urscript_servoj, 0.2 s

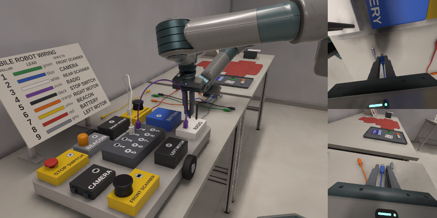R joints 76 2 -129 67 63 -101 -25, 658 -222 16, 19 -84 -51, -97 -22 0, 28. L joints 81 39 -106 105 79 -61 -11, 576 160 64, 3 -17 -98, 98 19 0, 16. Torso joints 824. Base. Camera -22 1100 542, 57 -72 -39, -78 -62 0
servoj([1.3286, 0.0361, -2.2602, 1.1616, 1.0932, -1.7544, -0.4376]) # right
rq_move(200) # right
servoj([1.4224, 0.6825, -1.8567, 1.8252, 1.3863, -1.0651, -0.1927]) # left
rq_move(223) # left
set_torso([0.824])
set_base([0.000, 0.000, 0.0000])

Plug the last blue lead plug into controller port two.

servoj([1.3275, 0.0361, -2.2607, 1.1605, 1.0932, -1.7548, -0.4383]) # right
rq_move(255) # right
rq_move(255) # left
set_base([0.000, 0.000, 0.0002])
